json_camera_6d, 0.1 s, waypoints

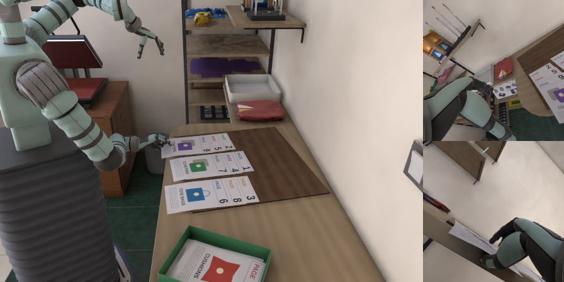R -187 25 1407, 80 45 40, 60 -61 -51, 15, tips 13 19 104, 13 58 105, 5 37 63. L -242 -345 1334, 0 87 49, -84 27 -47, 81, tips 13 10 103, 18 -89 104, 3 -90 105. Base. Camera 722, 0 -87 -49
{"right": {"position": [-0.187, 0.025, 1.407], "rotation": [-0.015, -0.649, 0.761, 0.603, -0.613, -0.510], "gripper": 0.015, "thumb": [0.013, 0.019, 0.104], "index": [0.013, 0.058, 0.105], "middle": [0.005, 0.037, 0.063]}, "left": {"position": [-0.242, -0.345, 1.334], "rotation": [0.544, 0.413, -0.730, -0.839, 0.268, -0.473], "gripper": 0.081, "thumb": [0.013, 0.010, 0.103], "index": [0.018, -0.089, 0.104], "middle": [0.003, -0.090, 0.105]}, "base": [0.000, 0.000, 0.000]}

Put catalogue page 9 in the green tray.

{"right": {"position": [-0.187, 0.016, 1.402], "rotation": [-0.025, -0.649, 0.760, 0.603, -0.617, -0.506], "gripper": 0.010, "thumb": [0.013, 0.023, 0.104], "index": [0.013, 0.054, 0.105], "middle": [0.005, 0.037, 0.062]}, "left": {"position": [-0.242, -0.345, 1.335], "rotation": [0.544, 0.415, -0.729, -0.839, 0.266, -0.475], "gripper": 0.081, "thumb": [0.013, 0.010, 0.103], "index": [0.018, -0.089, 0.104], "middle": [0.003, -0.090, 0.105]}, "base": [-0.001, 0.000, 0.001]}
